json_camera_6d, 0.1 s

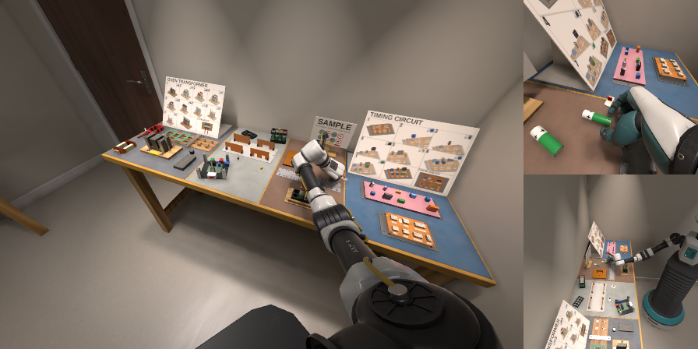R 339 -5 839, 18 34 92, 90 32 -30, 18, tips 15 23 125, 15 70 125, 7 43 74, -10 40 66, -22 39 59. Base. Head -30 38. Camera 566, 4 -74 -67
{"arm": {"position": [0.339, -0.005, 0.839], "rotation": [0.399, -0.883, 0.248, 0.899, 0.323, -0.295], "gripper": 0.018, "thumb": [0.015, 0.023, 0.125], "index": [0.015, 0.070, 0.125], "middle": [0.007, 0.043, 0.074], "ring": [-0.010, 0.040, 0.066], "little": [-0.022, 0.039, 0.059]}, "base": [0.000, 0.000, 0.000], "head": [-0.523, 0.664]}

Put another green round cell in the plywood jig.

{"arm": {"position": [0.340, -0.002, 0.846], "rotation": [0.396, -0.885, 0.246, 0.899, 0.320, -0.298], "gripper": 0.018, "thumb": [0.015, 0.023, 0.125], "index": [0.015, 0.070, 0.125], "middle": [0.007, 0.043, 0.074], "ring": [-0.010, 0.040, 0.066], "little": [-0.021, 0.039, 0.059]}, "base": [0.000, 0.000, 0.000], "head": [-0.522, 0.664]}
